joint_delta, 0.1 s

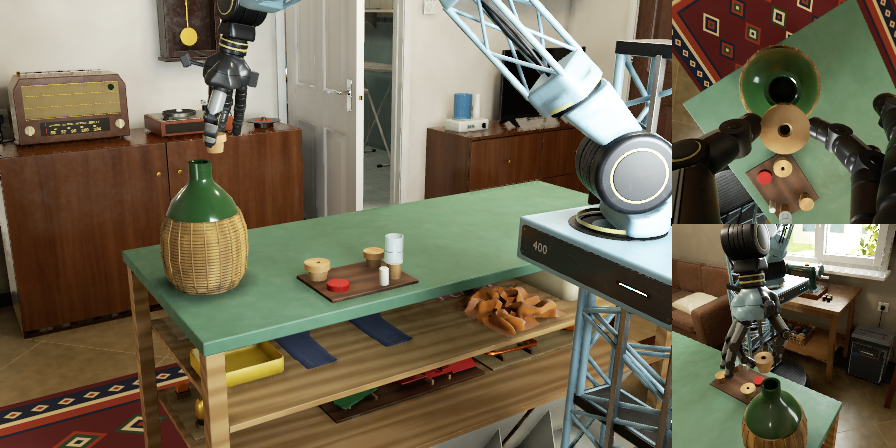R joints 28 40 -40 78 36 60 45, 580 -629 348, 22 -16 -96, -49 -87 3, 41, tips 0 -33 176, 30 95 176, 0 32 178, -30 98 176. Torso joints 509. Base. Camera 992 850 612, -41 -86 -30, -90 43 -1

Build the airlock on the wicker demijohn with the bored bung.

R502503502498504495501485t500527490i500500500m500458482r500500500 B500500500
